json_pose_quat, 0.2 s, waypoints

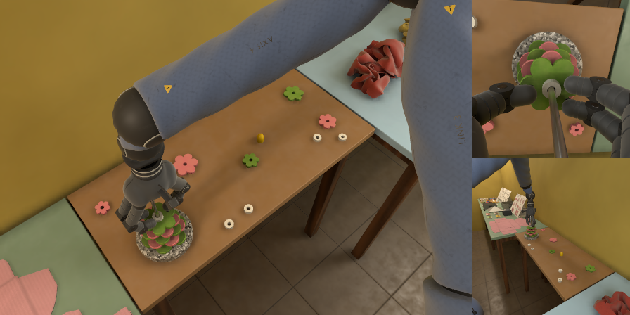R 608 -556 118, 5 5 -100, 68 73 7, 29, tips 0 -28 159, 15 23 160, -15 24 161. Base. Camera 378 -192 893, 8 -57 -82, -99 -13 0
{"arm": {"position": [0.608, -0.556, 0.118], "rotation": [0.015, 0.369, 0.929, 0.033], "gripper": 0.029, "thumb": [0.000, -0.028, 0.159], "index": [0.015, 0.023, 0.160], "middle": [-0.015, 0.024, 0.161]}, "base": [0.000, 0.000, 0.000]}

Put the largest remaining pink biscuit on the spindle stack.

{"arm": {"position": [0.608, -0.556, 0.148], "rotation": [0.014, 0.369, 0.929, 0.032], "gripper": 0.027, "thumb": [0.000, -0.026, 0.159], "index": [0.015, 0.025, 0.160], "middle": [-0.015, 0.024, 0.160]}}
